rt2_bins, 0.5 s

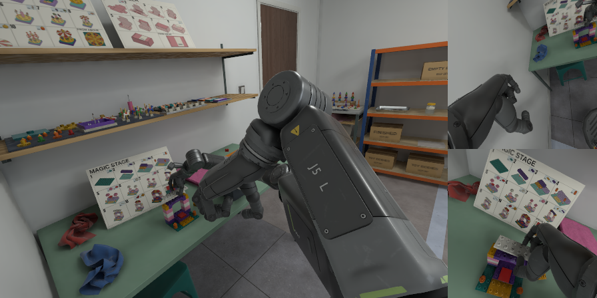R 522 -449 127, 25 13 -96, 55 -83 3, 16, tips 17 25 106, 18 67 108, 6 45 63, -10 43 56, -22 42 51. L 339 150 402, 0 0 -100, -94 35 0, 28, tips 16 -17 106, 16 -77 107, 6 -44 74, -10 -40 66, -21 -39 60. Base. Camera 371 462 648, -10 -93 -34, -99 14 -9

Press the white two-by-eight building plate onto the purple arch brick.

0 130 134 120 127 127 135 252 128 128 128 128 128 128 128 128 128 128 128 128 128 128 128 128 128 128 128 128 128 181 128 128 128 128 128 128 128 128 128 128 128 128 128 128 128 128 128 128
